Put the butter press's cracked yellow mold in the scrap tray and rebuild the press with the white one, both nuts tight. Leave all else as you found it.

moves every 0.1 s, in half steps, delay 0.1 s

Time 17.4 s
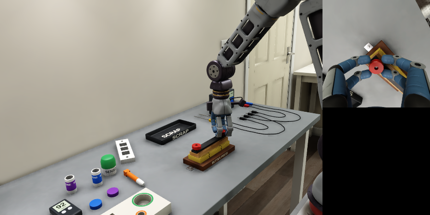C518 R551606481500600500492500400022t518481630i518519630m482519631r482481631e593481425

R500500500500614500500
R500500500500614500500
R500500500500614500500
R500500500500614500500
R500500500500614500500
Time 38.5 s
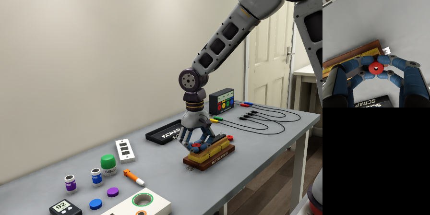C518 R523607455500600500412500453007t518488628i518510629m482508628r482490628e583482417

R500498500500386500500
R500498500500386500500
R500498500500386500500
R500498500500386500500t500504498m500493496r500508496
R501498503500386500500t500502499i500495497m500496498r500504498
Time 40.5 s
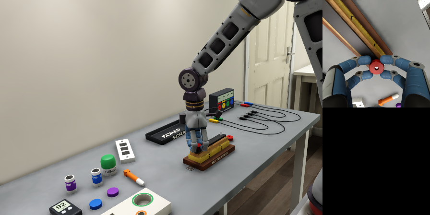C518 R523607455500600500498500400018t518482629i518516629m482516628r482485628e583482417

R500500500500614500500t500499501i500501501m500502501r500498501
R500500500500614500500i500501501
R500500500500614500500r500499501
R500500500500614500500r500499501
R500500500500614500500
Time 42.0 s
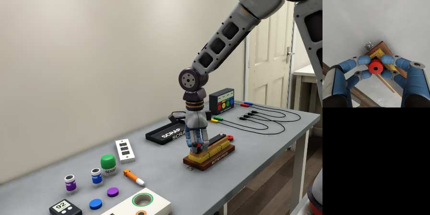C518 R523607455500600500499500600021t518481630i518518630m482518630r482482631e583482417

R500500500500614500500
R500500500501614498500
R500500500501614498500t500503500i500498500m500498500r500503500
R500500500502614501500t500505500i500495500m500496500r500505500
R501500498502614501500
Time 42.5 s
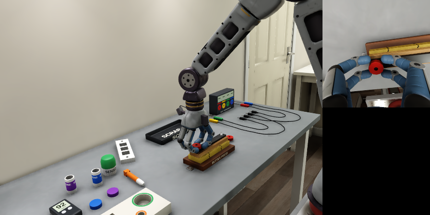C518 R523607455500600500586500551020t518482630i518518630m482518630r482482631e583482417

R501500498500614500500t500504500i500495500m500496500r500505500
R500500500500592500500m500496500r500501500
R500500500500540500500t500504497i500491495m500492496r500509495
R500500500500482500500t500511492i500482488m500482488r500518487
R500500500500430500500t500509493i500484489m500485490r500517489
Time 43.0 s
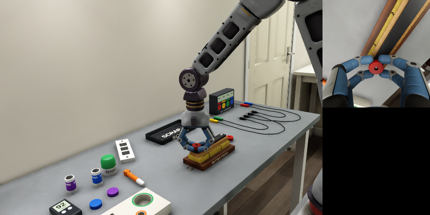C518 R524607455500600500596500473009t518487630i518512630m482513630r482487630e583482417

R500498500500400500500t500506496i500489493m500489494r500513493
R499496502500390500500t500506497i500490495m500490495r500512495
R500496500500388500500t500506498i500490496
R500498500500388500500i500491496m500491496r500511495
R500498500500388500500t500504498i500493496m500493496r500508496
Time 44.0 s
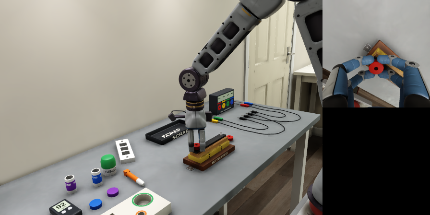C518 R524607455500600500499500600005t518489630i518510630m482510630r482490630e583482417

R500500500500388500500t500499500i500500499m500501500
R500500500500388500500i500500499r500501499
R500502500500388500500
R500502500500388500500t500501500i500497499m500498499r500504498
R500500500498388499500t500502499i500494498m500496498r500506497
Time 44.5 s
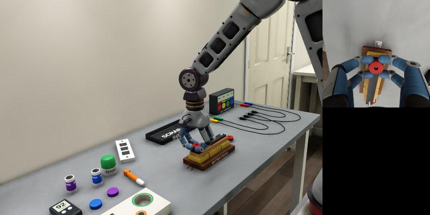C518 R524606455500600500414500551008t519488630i518512630m482512630r482488630e583482417

R500500500498388499500t500503498i500493497m500495497
R500500500500388500500r500506497
R500500500500388500500t500503499i500494498m500495498
R502500501500388500500m500496499r500506498
R502500501500388500500t500502500i500495498r500505498
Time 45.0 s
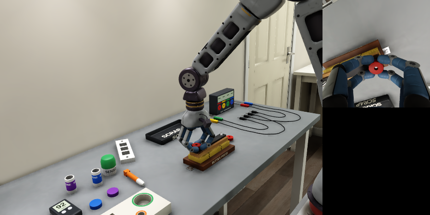C518 R523607455500600500411500454006t519489629i518511630m482510629r482489630e583482417

R500500500500388500500t500501500i500496499m500497499r500504499
R500500500498386499500i500497499m500498499r500503499
R500500500498386499500t499500500m500499499r500502499
R502502501500388500500i500498499m500499500
R500502500500388500500t500499500m500499500r500501500
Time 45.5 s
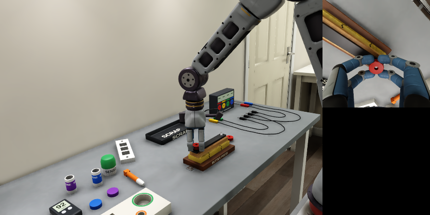C518 R524606455500600500494500400007t519489630i518511631m482511630r482489630e583482417

R500500500500388500500t500501500i500499500m500499500
R500500500499404502500t501500500i500501500m500500499r500500501
R502502501499446502500m500501500r500499500
Rt500499500i500501500
Rt500498500i500501500m500502500r500499500
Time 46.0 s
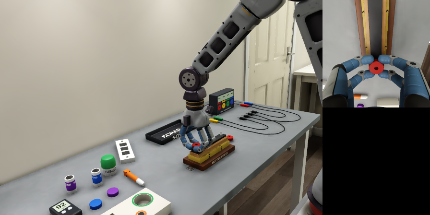C518 R523606455500600500570500429008t519488630i518512631m482512630r482488631e584482417

Rt500495500i500505500m500505500r500496500
Rt500492500i500507500m500508500r500492500
Rt500494500i500507500m500508500r500491499
Rt500498500i500503500m500504500
R498500499500508500500m500500501r500499500
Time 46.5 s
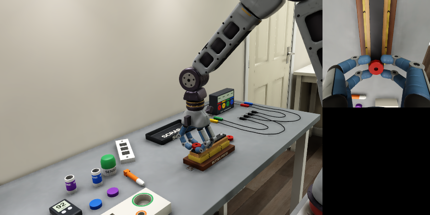C518 R524607455500600500571500429022t519481630i518518631m482518630r482482631e584482417

R498500499500546500500i500499500
R500500500500588500500r500502501
R500498500500610500500
R500498500501614498500r500501500
R500500500501614498500
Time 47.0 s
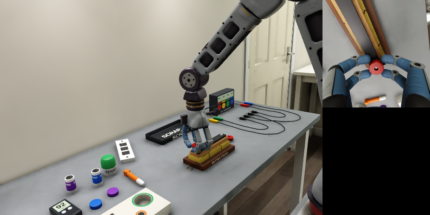C518 R524606455500600500525500403022t519481630i518519631m482519631r482481631e584482417

R500502500500614500500
R500500500500614500500
R500500500500614500500
R500500500500614500500
R500500500500614500500
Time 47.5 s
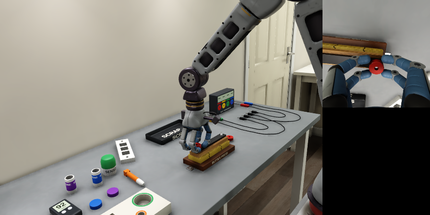C518 R524606455500600500429500429021t519481630i518519631m482519631r482481631e583482417

R500500500500614500500
R500500500500616500500
R500500500500616500500
R500500500500614500500
R500500500500614500500
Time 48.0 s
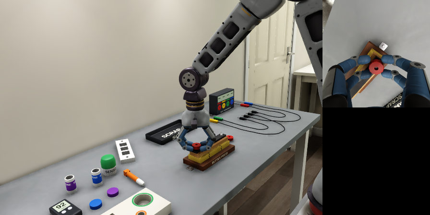C518 R524606455500600500403500526021t519481630i518519631m482519631r482481631e584482417

R500500500501614498500
R500500500501614498500
R500500500500614500500
R500500500502614501500
R500500500502614501500
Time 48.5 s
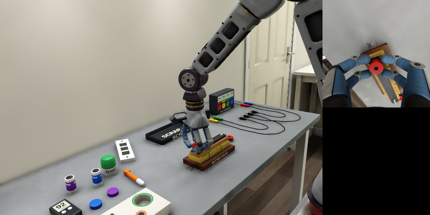C518 R524606455500600500473500596021t519481630i518519631m482519631r482481631e583482417

R500500500500614500500
R500500500500614500500
R500500500500614500500
R500500500500614500500t500501500i500498500m500498500r500502500
R500500500500616500500t500504500i500495500m500495500r500505500
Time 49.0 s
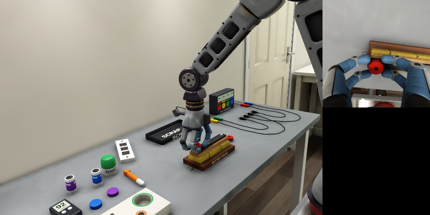C518 R524606455500600500570500572021t519481630i518519631m482519631r482481631e583482417

R500500500500616500500m500495500r500505500
R500500500500614500500t500504500i500495500m500495500r500505500
R500500500501604498500t500503501r500504500
Rt500503501m500499500r500499500
R500500500500500500500t500501499i500495498m500494497r500505498
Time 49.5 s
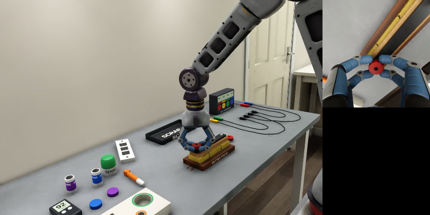C518 R524606455500600500598500478011t519486631i518513631m482514631r482487631e583482417

R500500500500444500500t500506494i500487492m500486491r500513492
R500500500500408500500t500506494i500486491m500486491r500514491
R499500502500390500500t500506497i500488494m500488494r500513494
R499498502499388502500t500504499i500491496m500491496r500510496
R499496502499388502500
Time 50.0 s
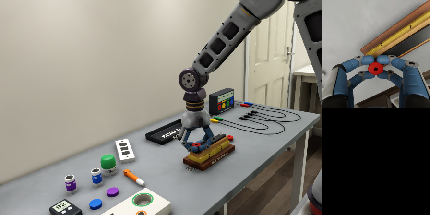C518 R524607455500600500596500527004t519489628i518509628m482508628r482490629e583482417

R498498499500388500500t499503499i500493497m500493497r500509496
R498498499500388500500t499502499i500495498m500495498r500507497
R500498500500388500500t500501499i500496498m500496498r500505497
R500500500500388500500t500500499i500497499m500497499r500504499
R500500500500386500500t500500499i500498499m500498499r500503499
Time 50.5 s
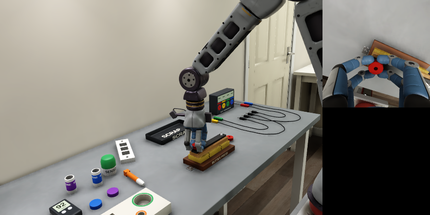C518 R524606455500600500527500596005t518488630i518509630m482509630r482489630e584482417

R500500500498388499500t500499500i500499499m500499499r500502499
R500500500500388500500
R501500498500388500500m500499500r500502499
R501500498500388500500i500499500r500502499
R500500500500388500500
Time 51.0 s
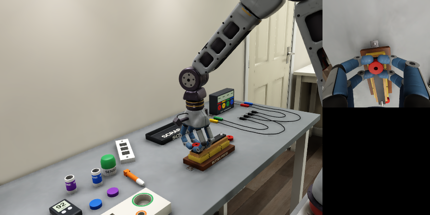C518 R523606455500600500432500573008t519487630i518511630m482510630r482488631e584482417

R500500500500388500500i500498499m500498499r500503499
R502500501500388500500
R502500501498386499500
R500500500498386499500
R500500500500388500500t500501500i500497499
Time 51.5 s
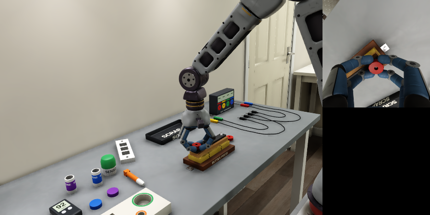C518 R523606455500600500402500480008t519487630i518511631m482510630r482489631e584482417

R500500500500388500500
R502500501500388500500m500497499
R502500501500388500500
R502500501500388500500
R500500500500388500500m500498499
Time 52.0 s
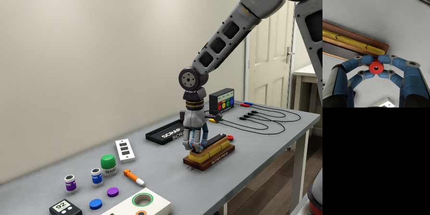C518 R523606455500600500466500406008t519488630i518511631m482510631r482489631e584482417

R500500500500388500500t500499500i500498499r500502499
R502500501500388500500t500498500i500500499m500501499r500500499
R502502501500394500500t500496501i500504500m500505500r500496500
R501502503500432500500t500495501i500507500m500508500r500493500
Ri500507500r500493500
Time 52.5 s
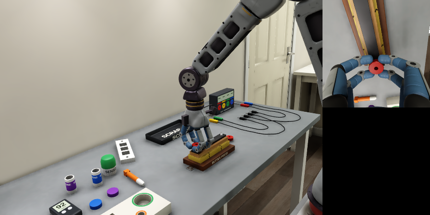C518 R524606455500600500561500421011t519486630i518512630m482511630r482488631e584482417

R500500500m500506500
Ri500502500m500503500r500498500
Rm500501500
hold
R500500500500524500500m500499500
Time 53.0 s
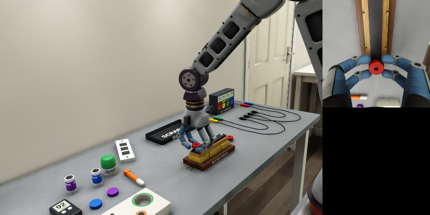C518 R524606455500600501569500428021t519482631i518519631m482519630r482481631e584482417

R500500500500568500500
R500500500500600500500
R500500500500612500500
R500500500500614500500
R500500500500614500500
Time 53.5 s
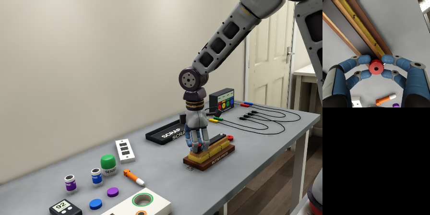C518 R524606455500600500503500400021t519482631i518519631m482518630r482481631e584482417

R500500500500614500500
R500500500500614500500
R500500500500614500500
R500500500500614500500
R500500500500614500500
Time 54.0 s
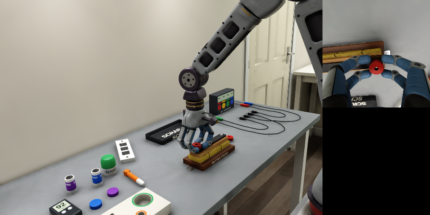C518 R524606455500600500416500446021t519482631i518519631m482518630r482481631e584482417

R500500500500614500500
R500500500500614500500
R500500500500614500500
R500500500500612500500
R500500500500612500500
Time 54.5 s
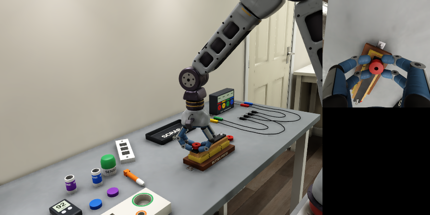C518 R524606455500600500411500545021t519482631i518519631m482518630r482481631e584482417

R500500500500614500500
R500500500500614500500
R500500500501614498500
R500500500501614498500
R500500500500614500500
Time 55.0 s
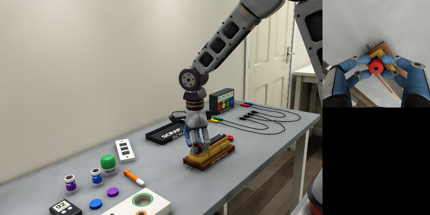C518 R524606455500600500493500600021t519482631i518519631m482518630r482481631e584482417

R500500500502614501500
R500500500502614501500
R500500500500614500500
R500500500500614500500t500503500i500497500m500497500r500504500
R500500500500614500500t500505500i500495500m500495500r500505500
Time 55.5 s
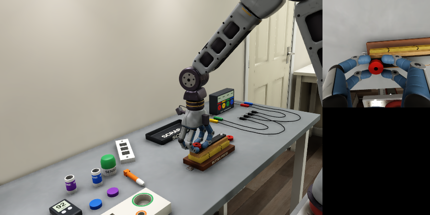C518 R524606455500600500583500556021t519482631i518519631m482518630r482481631e584482417

R500500500500612500500i500495500r500505500
R500500500500612500500t500504500i500495500m500495500r500505500
R500500500501584498500t500501498i500495498m500495498r500505498
R500500500500530500500t500509493i500484490m500484490r500516490
R500500500500470500500t500514490i500479485m500479485r500522484
